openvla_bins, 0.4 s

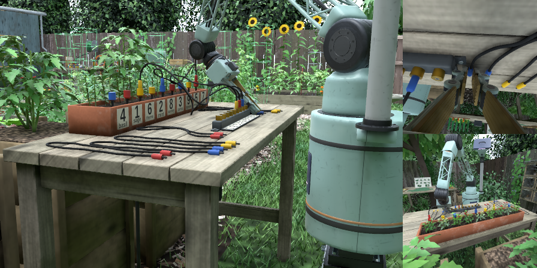R 214 -103 1683, 62 76 -20, 47 -16 87, 11. Camera 228, 1 -98 -18

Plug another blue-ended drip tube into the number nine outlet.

127 122 127 136 118 132 0
